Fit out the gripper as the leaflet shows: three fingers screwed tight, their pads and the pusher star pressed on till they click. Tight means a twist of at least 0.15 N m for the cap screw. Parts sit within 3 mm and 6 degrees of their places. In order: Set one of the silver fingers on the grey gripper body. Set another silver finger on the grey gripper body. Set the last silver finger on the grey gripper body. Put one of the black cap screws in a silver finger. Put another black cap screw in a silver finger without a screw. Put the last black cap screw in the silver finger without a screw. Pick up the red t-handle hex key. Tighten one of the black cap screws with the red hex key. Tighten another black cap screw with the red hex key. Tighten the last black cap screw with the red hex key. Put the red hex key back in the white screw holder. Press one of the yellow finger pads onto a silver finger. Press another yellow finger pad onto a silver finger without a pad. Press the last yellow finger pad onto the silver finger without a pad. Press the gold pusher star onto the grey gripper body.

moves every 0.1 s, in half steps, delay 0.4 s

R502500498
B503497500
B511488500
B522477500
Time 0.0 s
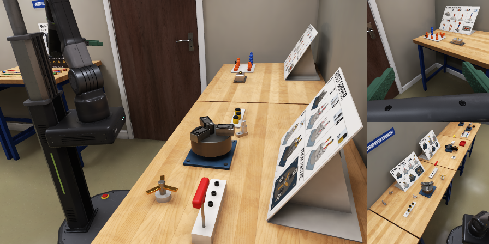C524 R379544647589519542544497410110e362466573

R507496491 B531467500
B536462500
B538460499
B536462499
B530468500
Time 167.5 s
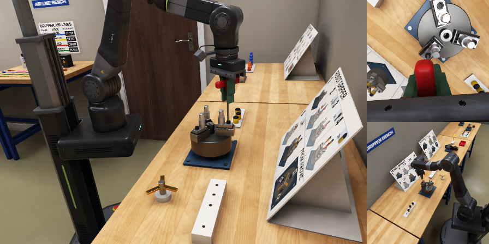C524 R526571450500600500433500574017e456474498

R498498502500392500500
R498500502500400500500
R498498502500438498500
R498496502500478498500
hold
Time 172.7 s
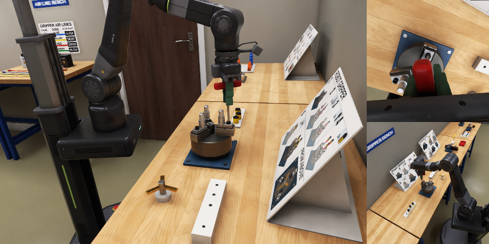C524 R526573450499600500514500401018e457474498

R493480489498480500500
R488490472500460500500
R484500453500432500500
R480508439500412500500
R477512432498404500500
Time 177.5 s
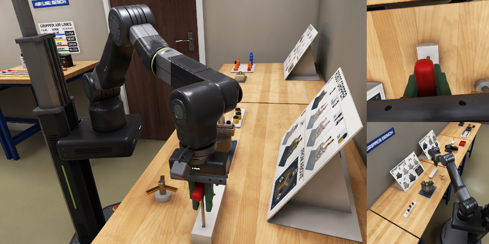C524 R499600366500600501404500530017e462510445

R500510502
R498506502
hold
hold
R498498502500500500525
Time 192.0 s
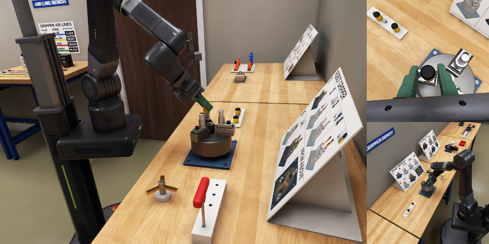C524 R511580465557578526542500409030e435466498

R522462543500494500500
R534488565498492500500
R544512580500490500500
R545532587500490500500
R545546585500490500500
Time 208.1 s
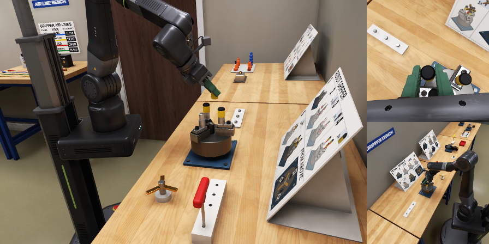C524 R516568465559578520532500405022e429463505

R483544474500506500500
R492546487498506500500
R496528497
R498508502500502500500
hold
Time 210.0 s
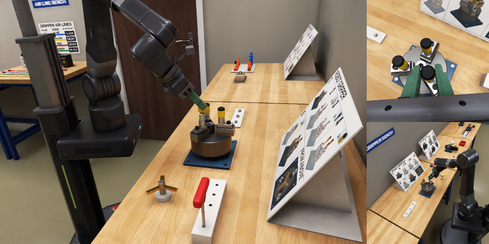C524 R506574449561578514522500402022e430465497

R500520502
R500514502
R498508502
R500506502
R500500502
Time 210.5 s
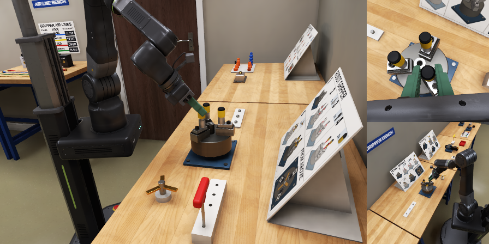C524 R506580449561578514522500402022e433466494

R500494502
hold
hold
R500498502
hold
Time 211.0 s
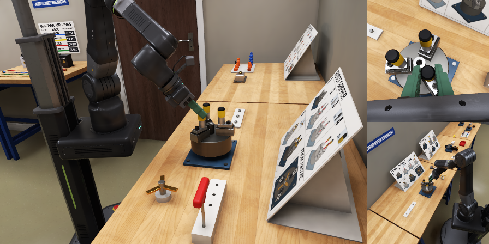C524 R506580449561578514522500402022e433466494

hold
hold
hold
hold
hold
hold
R500498502500500500514
R500498502500500500509
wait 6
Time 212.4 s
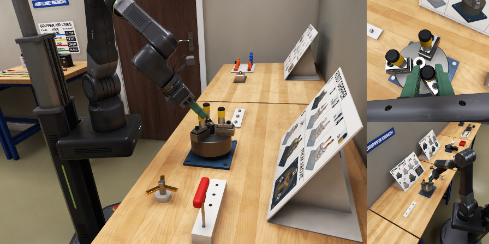C524 R506580449561578514522500402035e433466494

R498486502
R498470502498500502500
R494462497497498506500
R487464488494496511500
R476476467492494515500
R465492447489492519500
R453518429489490525500
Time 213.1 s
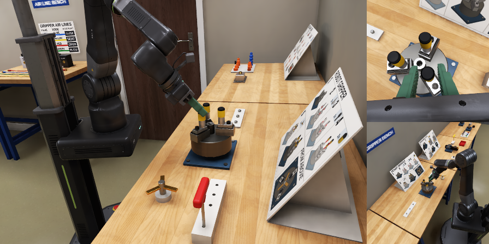C524 R506576449560579513522500402031e431465497

R446536422488488529500
R442548418486484530500
R444552420486484530500
R444556422486484530500
R444556422488482531500
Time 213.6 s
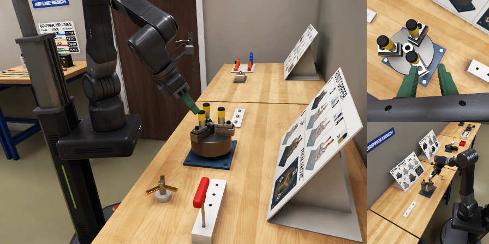C524 R497575435544589510530496405031e433467492

R446556424490482531500
R449556429490484531500
R461548446491488523500
R473536464494490515500
R486520484497494510500
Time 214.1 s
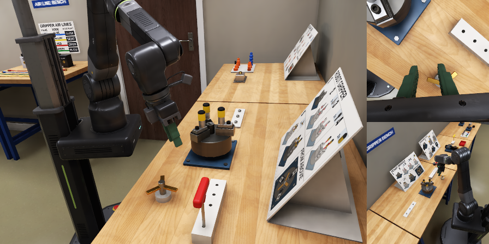C524 R482589413516599505546496411031e442475475

R495506495
hold
hold
R499520504
R500538502
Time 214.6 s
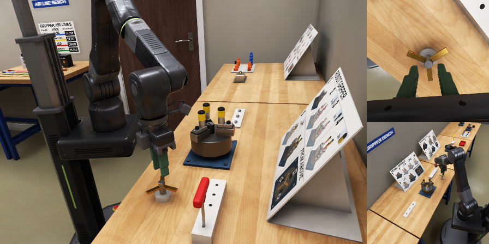C524 R475599402500600501554501416031e447481467

R500544502498502500500
R498538502
R499522504
R500506502
hold
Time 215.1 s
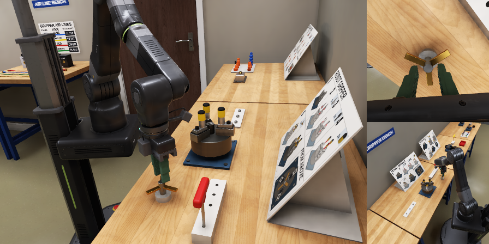C524 R474605402500600500553500415031e449484465

R498498502
hold
hold
hold
R498498502
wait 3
R500498502500500500469
hold
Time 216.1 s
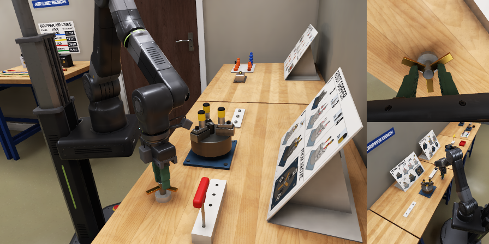C524 R474608402500600500553500415031e449485464

hold
hold
R498498502
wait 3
R500476502
R500450502
R499430504500498500500
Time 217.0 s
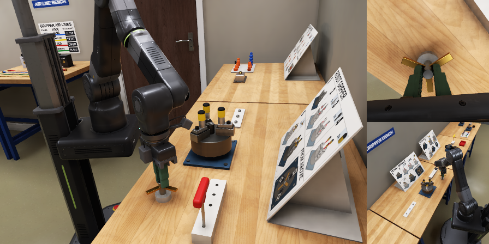C524 R474608402500600500553500415017e449485464

R503424508500494500500
R512414520500488500500
R520408531500482500500
R528412544500474500500
R533422553500466500500
R542432562500460500500
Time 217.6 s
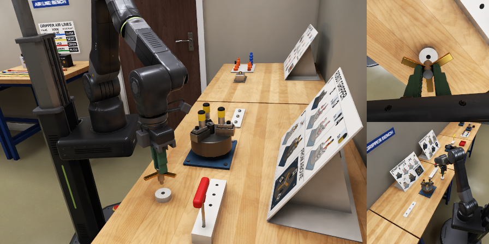C524 R475593403500600500556500417017e444477472

R547442571500456500500
R551450575500454500500
R550458577502452500500
R552462580502450500500
R554466580500450500500
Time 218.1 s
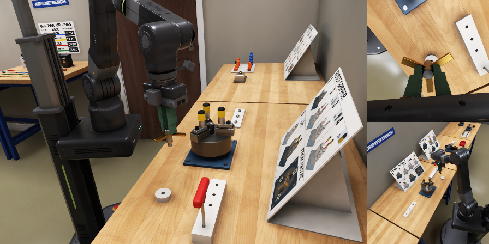C524 R484572416500600499578500437017e440470488

R554474582500450500500
R552486580500450500500
R547506573500454498500
R542528564502460498500
R532550549502470500500
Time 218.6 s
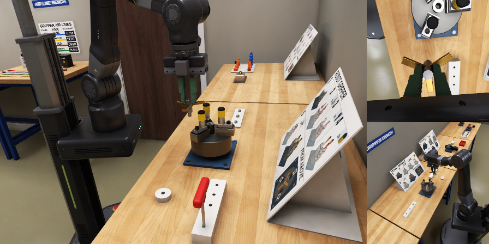C524 R499562437500600499598500479017e439467499

R522566533500480500500
R510564517500490500500
R503548508500496500500
R499524504
hold
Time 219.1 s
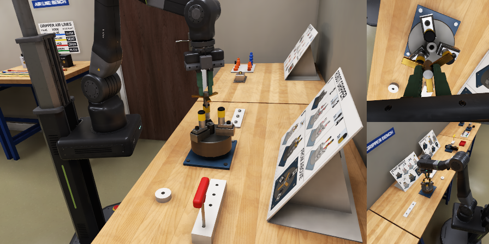C524 R510569454499600500599501516017e445468502

hold
hold
R498502500500498498500
R498508498
R498512500
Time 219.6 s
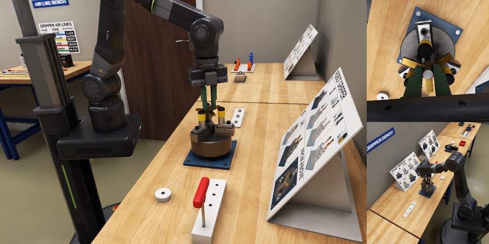C524 R512578456500600500598500519017e448469501

R498512502
R498516502
R498518502
R498518502
R498514502
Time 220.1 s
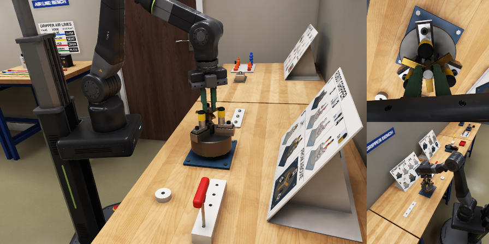C524 R511581455500600500598500520017e449470501

hold
hold
R498500500
R498494500
hold
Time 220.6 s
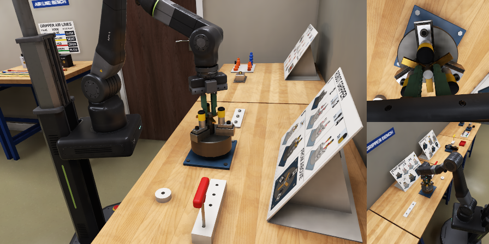C524 R511584455500600500598500520017e451471500

hold
R498498502
hold
hold
hold
R498498502500500500514
R498498502500500500507
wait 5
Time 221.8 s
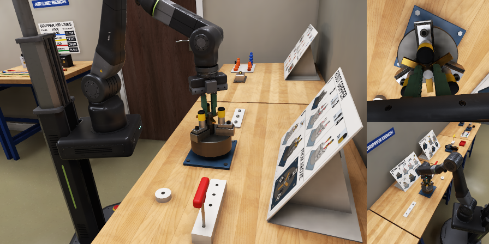C524 R511584455500600500598500520019e451471500

hold
R498486500
R498470500
R498462502
R496458503
R484448512
R467440522
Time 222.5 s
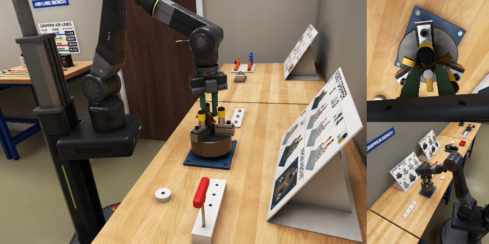C524 R511582455500600500598500520024e450470500

R447436533
R436438538500500500540
R445456533500500500540
R463480523500500500540
R482496512500500502540
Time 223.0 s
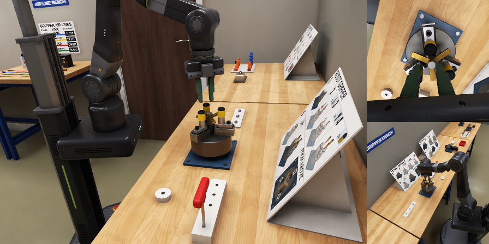C524 R507569458500600500598500520024e437465506

R495498505500500502540
R500500502500500500540
R500500500500500500540
R500500500500500500540
R500498502500500500536
